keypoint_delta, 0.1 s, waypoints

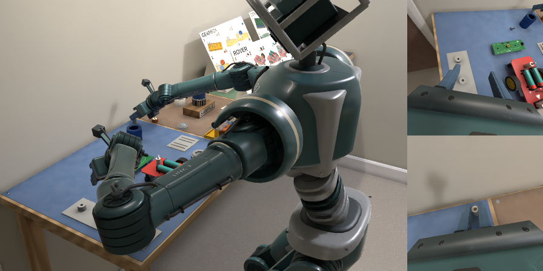R -278 713 1523, -67 62 42, 53 0 85, 14. L -256 615 937, -38 74 56, 83 1 56, 66. Base. Camera 745, 0 47 88, 100 0 0

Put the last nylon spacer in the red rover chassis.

R509479490506502506498502494 L500500500500500499500499500 B501500500
